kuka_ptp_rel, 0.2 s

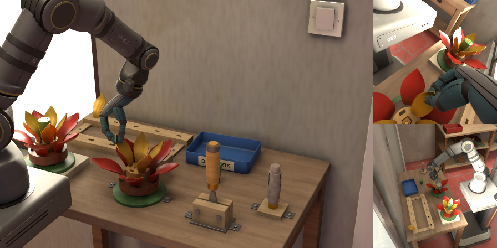R joints 47 28 31 106 -1 69 -106, 365 -101 938, -22 -32 -92, -12 95 -30, 0, tips 14 33 104, 18 46 103, 4 44 100. Torso joints 575. Base. Camera -706 -826 1592, 81 40 -43, 44 -90 -1

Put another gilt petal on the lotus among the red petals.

PTP_REL {A1 -0.15, A2 0.44, A3 -0.11, A4 -0.12, A5 -0.18, A6 -0.28, A7 0.08}
